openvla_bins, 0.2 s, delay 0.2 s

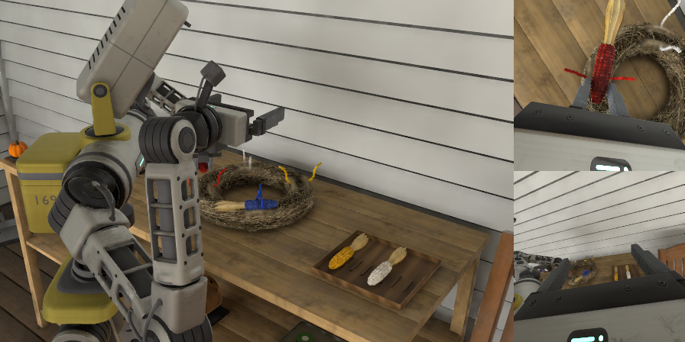R -18 -104 904, 49 -30 82, 87 24 -43, 110. L -170 -16 1740, -6 58 81, 99 -6 12, 31. Base. Camera 864, 0 -91 -42

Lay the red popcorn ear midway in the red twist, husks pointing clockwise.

128 128 128 128 128 128 255 129 148 136 128 128 128 46 128 128 128
